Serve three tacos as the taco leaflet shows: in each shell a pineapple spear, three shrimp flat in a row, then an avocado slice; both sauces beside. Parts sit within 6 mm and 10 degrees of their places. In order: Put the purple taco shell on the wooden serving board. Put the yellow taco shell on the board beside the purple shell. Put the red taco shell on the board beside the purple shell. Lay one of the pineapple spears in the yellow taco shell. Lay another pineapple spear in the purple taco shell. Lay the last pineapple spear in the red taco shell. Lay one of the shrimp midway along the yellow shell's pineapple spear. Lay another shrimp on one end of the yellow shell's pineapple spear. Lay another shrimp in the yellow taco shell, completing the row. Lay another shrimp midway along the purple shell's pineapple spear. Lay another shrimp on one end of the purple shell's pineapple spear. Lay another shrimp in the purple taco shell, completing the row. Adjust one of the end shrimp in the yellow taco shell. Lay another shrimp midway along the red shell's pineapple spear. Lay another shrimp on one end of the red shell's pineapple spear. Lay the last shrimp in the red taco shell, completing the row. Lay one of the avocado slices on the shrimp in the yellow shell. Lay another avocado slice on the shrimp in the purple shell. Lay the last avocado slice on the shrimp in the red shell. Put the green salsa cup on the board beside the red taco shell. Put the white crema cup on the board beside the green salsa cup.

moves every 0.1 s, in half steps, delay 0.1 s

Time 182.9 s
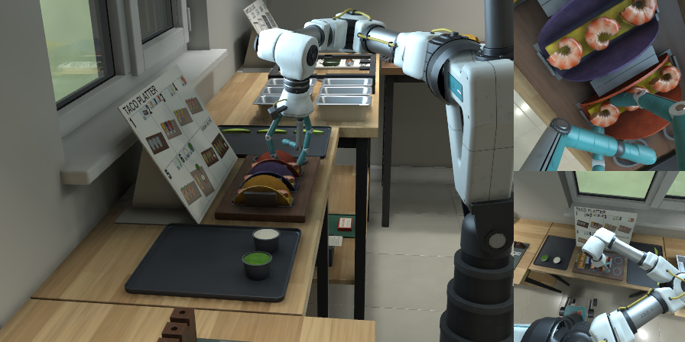C522 R512651620494599516467483593054t500553654i519510700m477511700e557582686

R500498498i500501499m497502500
Ri500502499
Ri500503499m497502500
Rm497501500
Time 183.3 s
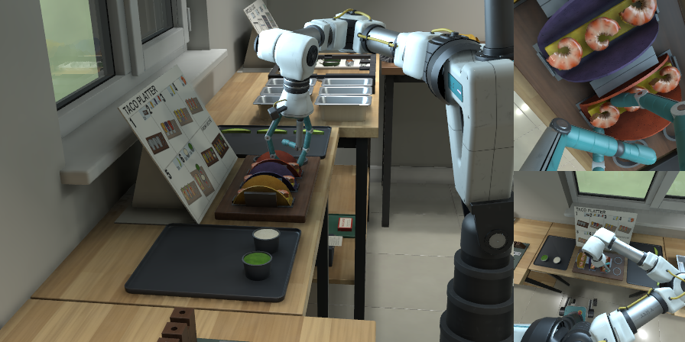C522 R512651620494599516467483593057t500553654i519512699m474513700e557582686

Ri500500501m499501500
hold
Ri500498501
Ri500499500
hold
Rm500501500
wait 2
R503476497
R503454497
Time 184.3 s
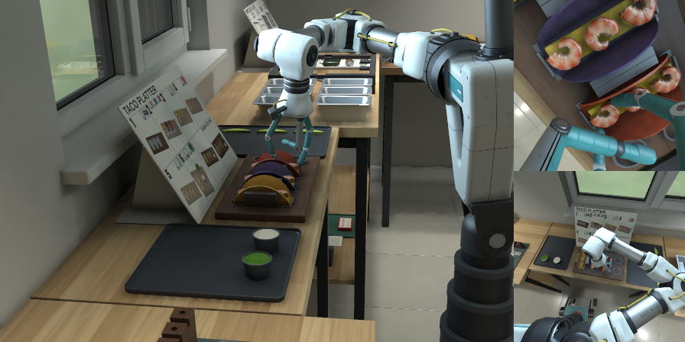C522 R512651620494599516467483593058t500553654i519511700m473515700e557581686

R503438497
R502438499e508476502
R503456505
R504476517500504500500
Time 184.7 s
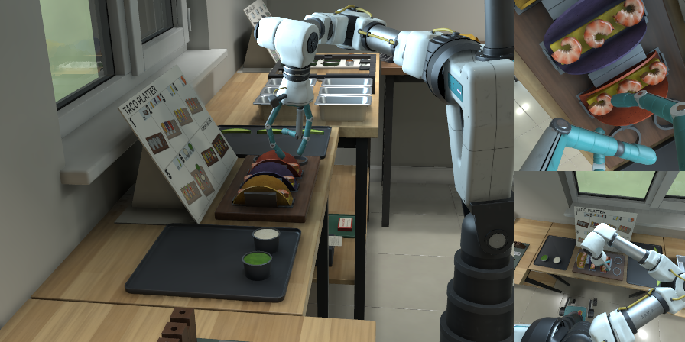C522 R512641620494599516467483593058t500553654i519511700m473515700e557578686

R511492548498508500500
R515496582496514499500
R522500619494520499500
R528502647494526499500
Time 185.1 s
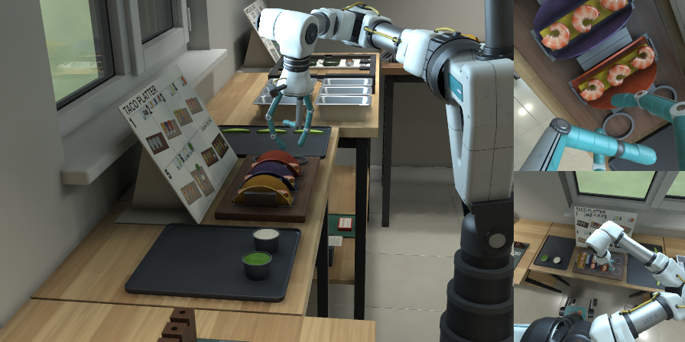C522 R513639630495599515472484595058t500553654i519511700m473515700e571580691

R532510662492528498500
R533514669492528498500
R532520671492528498500
R531522670494530501500e619522502
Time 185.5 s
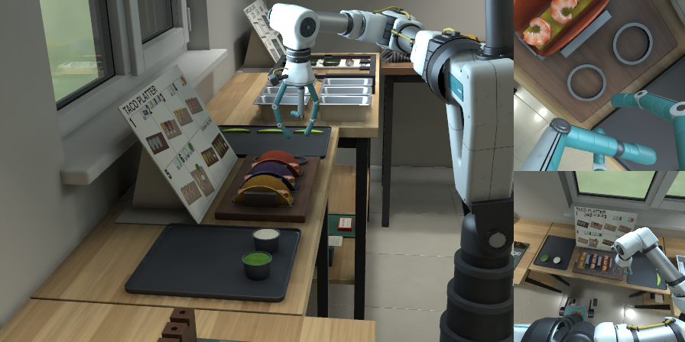C522 R519642658498600510488490599058t500553654i519511700m473515700e597585696

R532526671494530501500e601520498
R532528671494530501500e581520495
R533528669494528501500
R532528664494528501500
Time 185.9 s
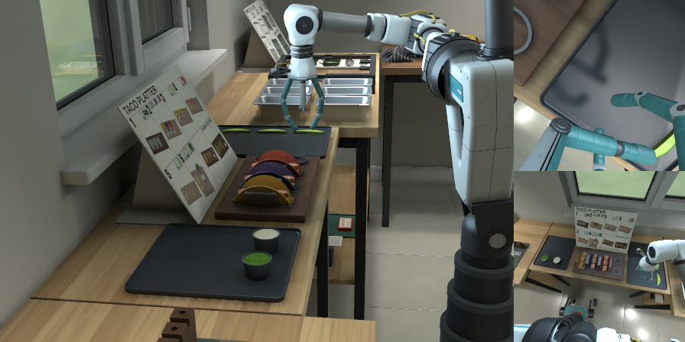C522 R524647687500600505506495600058t500553654i519511700m473515700e613588695

R530524647496526501500
R525520624496522501500
R518514585498514501500
R510508550500508502500
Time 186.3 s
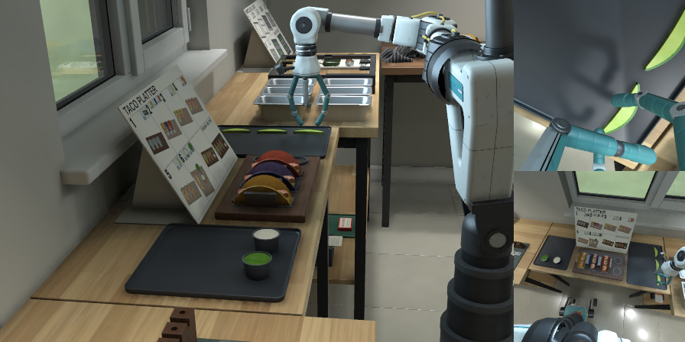C522 R529651712500600500520500598058t500553654i519511700m473515700e616588694

R505502520
hold
hold
hold
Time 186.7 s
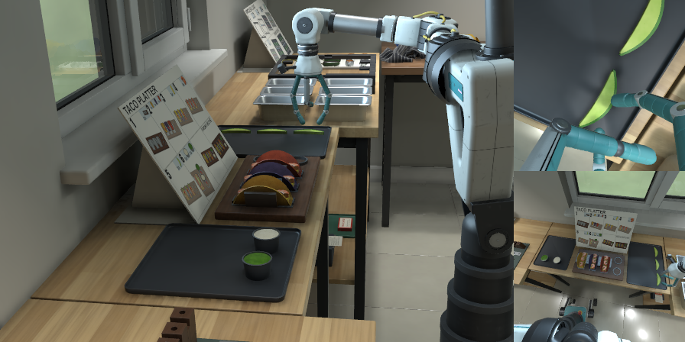C522 R530652717500600500522500597058t500553654i519511700m473515700e617588694

hold
hold
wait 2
Rt500486516i513507500m494504500
hold
